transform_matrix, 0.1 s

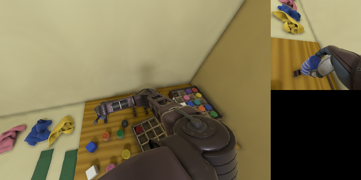R 492 34 945, 0 0 -100, 93 37 0, 36, tips 12 15 105, 20 65 106, 5 64 105, -8 34 54, -18 33 49. Base. Camera 117 -41 1587, 53 -32 -78, -52 -85 0
matrix: -0.369 0.929 0.002 0.492 0.929 0.369 0.002 0.034 0.001 0.002 -1.000 0.945; gripper: 0.036; thumb: 0.012 0.015 0.105; index: 0.020 0.065 0.106; middle: 0.005 0.064 0.105; ring: -0.008 0.034 0.054; little: -0.018 0.033 0.049
base: 0.000 0.000 0.000

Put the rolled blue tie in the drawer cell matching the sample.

matrix: -0.597 0.802 0.000 0.492 0.802 0.597 0.004 -0.036 0.003 0.002 -1.000 0.945; gripper: 0.034; thumb: 0.012 0.017 0.105; index: 0.020 0.064 0.106; ring: -0.008 0.034 0.055; little: -0.017 0.033 0.049
